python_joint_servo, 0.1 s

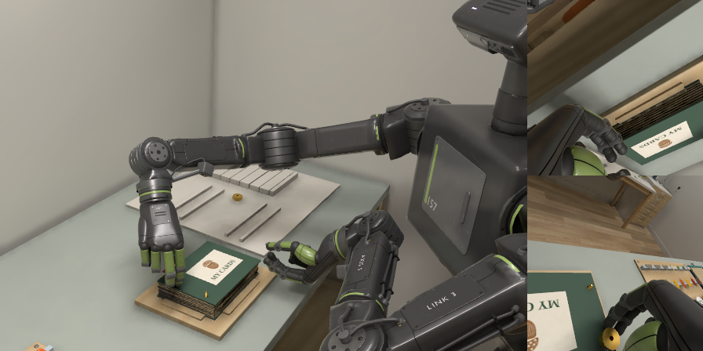R joints 69 26 -58 60 100 -86 -70, 553 -120 916, -3 4 -100, -14 99 4, 20, tips 15 29 125, 24 64 126, 7 64 126, -10 40 66, -21 39 59. L joints 60 6 -97 124 8 -86 -95, 359 -142 938, 83 -56 0, 6 10 99, 14, tips 15 -32 124, 24 -61 125, 6 -61 125, -10 -40 66, -22 -40 59. Torso joints 414. Base. Camera 567 738 1528, -18 -89 -42, -98 17 7
right.servo_j([1.200, 0.452, -1.017, 1.044, 1.742, -1.500, -1.217])
right.gripper.move(0.020)
right.move_thumb(0.015, 0.029, 0.125)
right.move_index(0.024, 0.064, 0.126)
right.move_middle(0.007, 0.064, 0.126)
right.move_ring(-0.010, 0.040, 0.066)
right.move_little(-0.021, 0.039, 0.059)
left.servo_j([1.054, 0.103, -1.698, 2.166, 0.132, -1.498, -1.663])
left.gripper.move(0.014)
left.move_thumb(0.015, -0.032, 0.124)
left.move_index(0.024, -0.061, 0.125)
left.move_middle(0.006, -0.061, 0.125)
left.move_ring(-0.010, -0.040, 0.066)
left.move_little(-0.022, -0.040, 0.059)
torso.move(0.414)
base.move(0.000, 0.000, 0.000)

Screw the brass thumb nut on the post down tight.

right.servo_j([1.217, 0.421, -1.021, 0.985, 1.753, -1.549, -1.295])
right.gripper.move(0.004)
right.move_thumb(0.015, 0.037, 0.122)
right.move_index(0.023, 0.062, 0.125)
right.move_middle(0.007, 0.061, 0.124)
right.move_ring(-0.010, 0.040, 0.065)
right.move_little(-0.021, 0.039, 0.058)
left.servo_j([1.053, 0.102, -1.698, 2.166, 0.131, -1.499, -1.663])
left.move_middle(0.006, -0.061, 0.124)
